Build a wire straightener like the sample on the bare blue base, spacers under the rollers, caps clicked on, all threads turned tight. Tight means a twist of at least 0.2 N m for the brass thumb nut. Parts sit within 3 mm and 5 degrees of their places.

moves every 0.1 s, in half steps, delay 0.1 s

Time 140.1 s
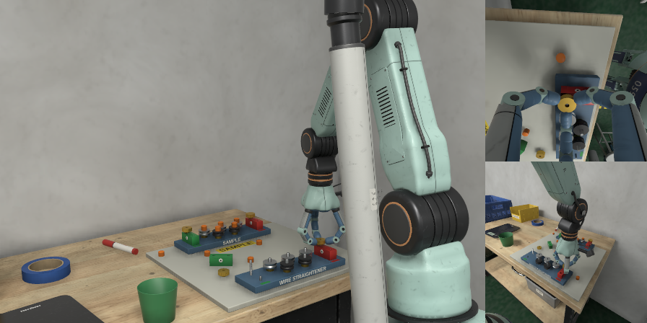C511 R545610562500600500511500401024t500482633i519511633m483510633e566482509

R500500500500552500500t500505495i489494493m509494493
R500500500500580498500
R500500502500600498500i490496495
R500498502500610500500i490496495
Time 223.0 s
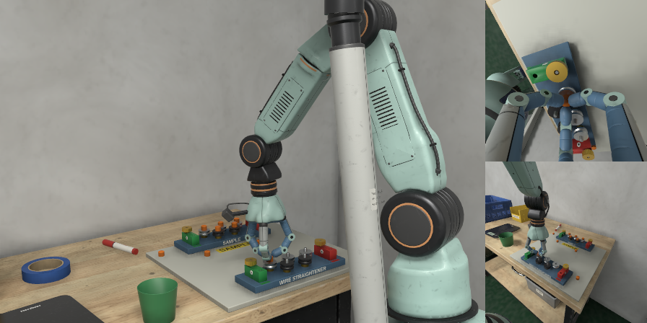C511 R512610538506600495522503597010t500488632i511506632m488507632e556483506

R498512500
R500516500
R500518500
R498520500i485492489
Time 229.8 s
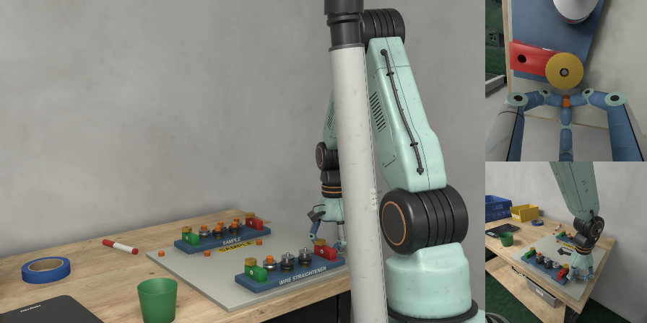C511 R555620573500600500471500596012t500486633i512507633m488507634e565487523

Rt500503497i495497496m505497495
hold
hold
Rm504498497
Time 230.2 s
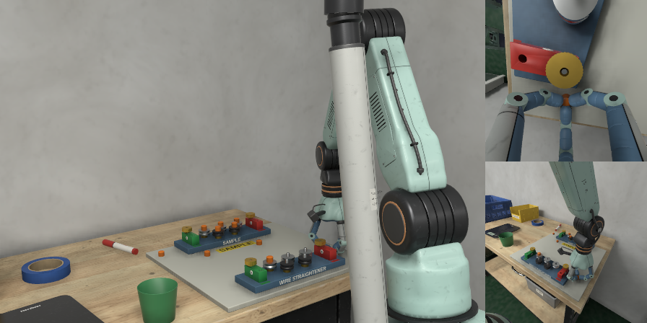C511 R555620573500600500471500596010t500487632i512506632m489506633e565487522

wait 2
R500498500
R500488500502500500500
R500470500
R500450498500502502500
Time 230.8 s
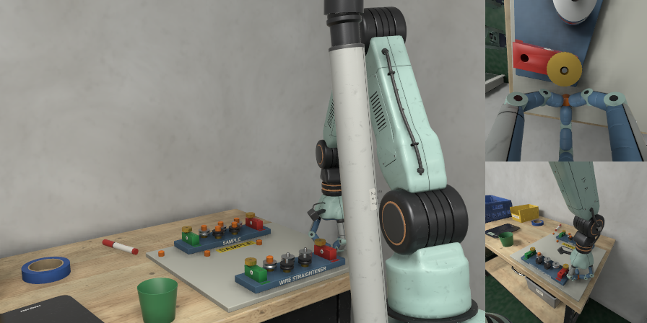C511 R555618573500600500471500596010t500487632i512506632m489506632e565487521

R493436493500508502500
R483432482500516500500
R463452460500526498500
R445480438498534500500
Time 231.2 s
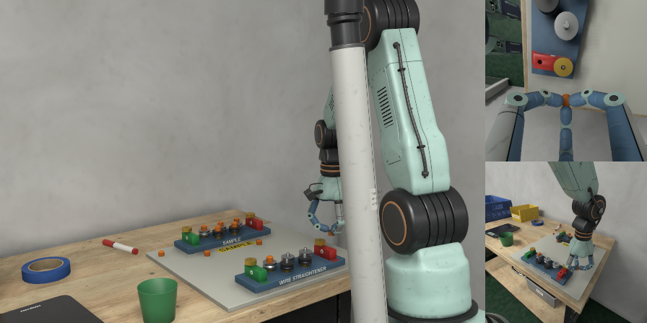C511 R553604570500600501479499598010t500487632i512506632m489506632e567482511

R435496428498536500500
R433500425500536500500
R432502423500536502500
R432502423500536502500
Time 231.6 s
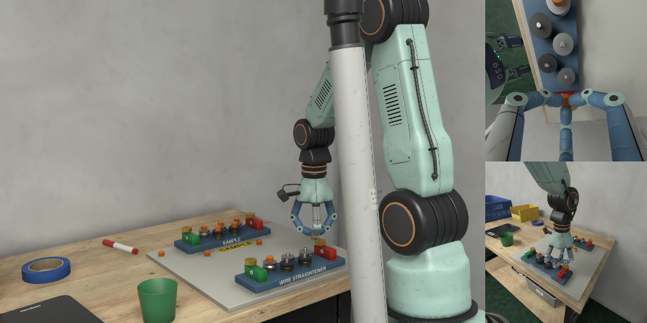C511 R539603555501600501506499600010t500487632i512506632m489506632e568480501

R435504428498536502500
R444506436498536502500
R457508450500530502500
R470510465500522502500
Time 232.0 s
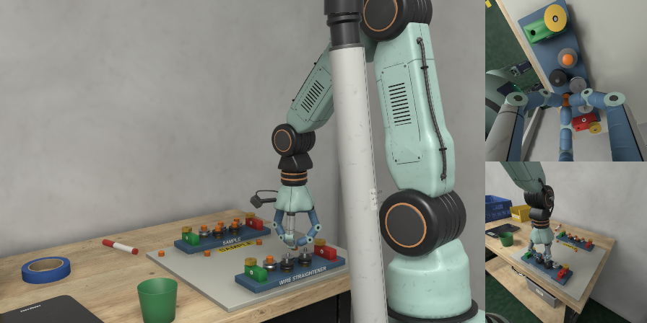C511 R526604540500600501532499595010t500487632i512506632m489506632e569479497

R482510480498512502500
R491508492m504497498
hold
R500500500500500500500
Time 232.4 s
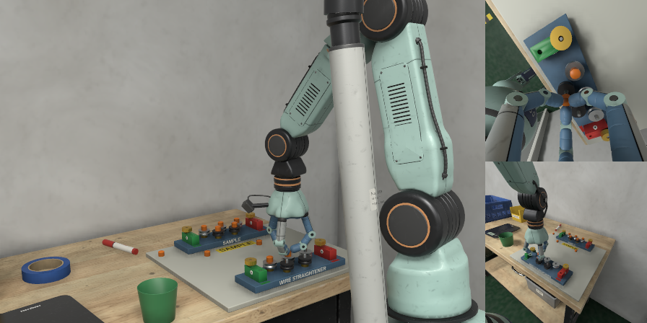C511 R523606536500600500539500592010t500487632i512506632m489506633e567479498

R500500500
hold
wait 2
R498502500
R496504499
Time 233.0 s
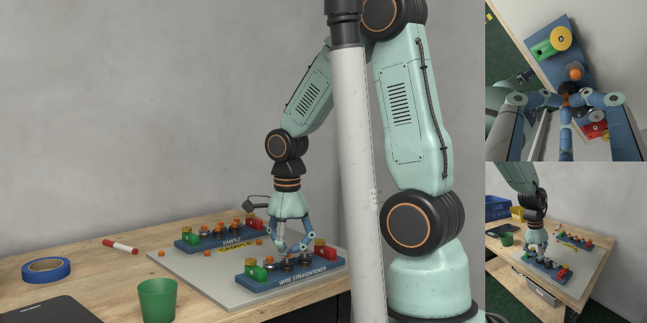C511 R523606536500600500539500592010t500487632i512506632m489506633e567479498

R496508501
R498510502
R500510500
R500508500
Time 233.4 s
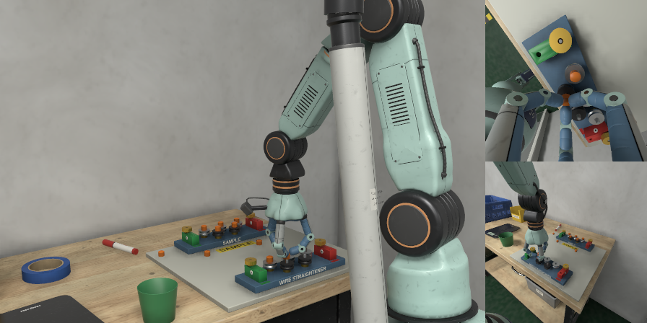C511 R522608536500600500539500592010t500487632i512506632m489506633e566480499

R500508500
R500510500
R500512500m504497497
R500510500i494497496m505496496
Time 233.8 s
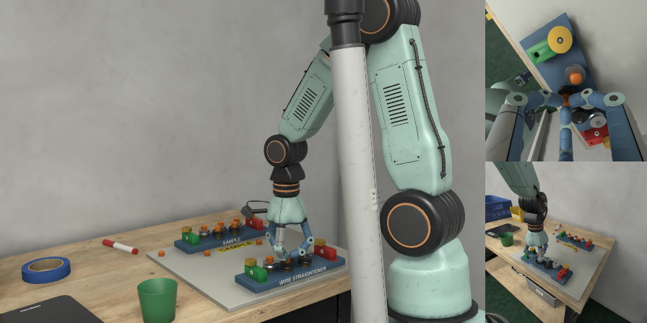C511 R522609536500600500539500592010t500487632i512506632m489506633e565480500

R500512498t500504498m506496496
R500516498i493497496m507496496
R500518500t500505498i493496496m508495496
R500522500t500505498i492496496m509495495
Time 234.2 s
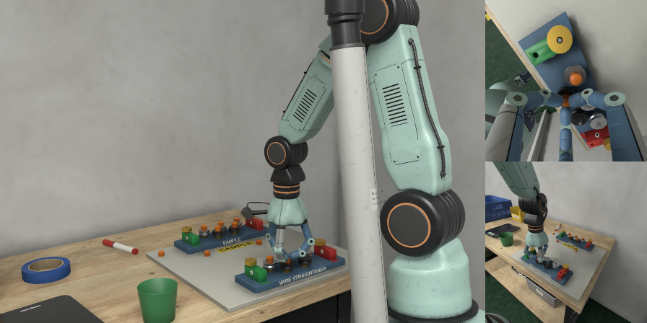C511 R522610536500600501539500592011t500487631i512506631m488506632e564480500

R500522500
hold
R500518498t500506498i491495496
R500514500i490495495m510494495
R500508500
R500504500t500508497i489494494m512494494
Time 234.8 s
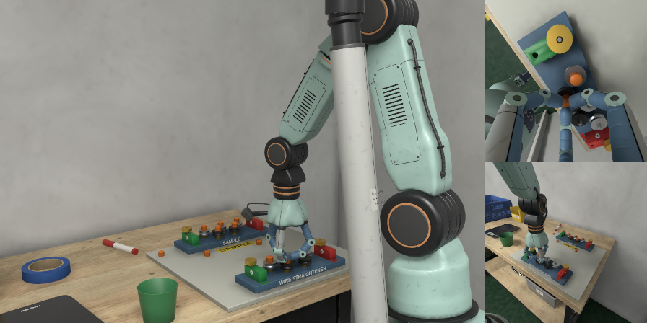C511 R522610536500600500539500592011t500486631i512507631m488506631e564480501

R500500500
R500496500t500508496i489494493m512494492
R500496500t500508495i488494492m512493491
R500496500i489494491
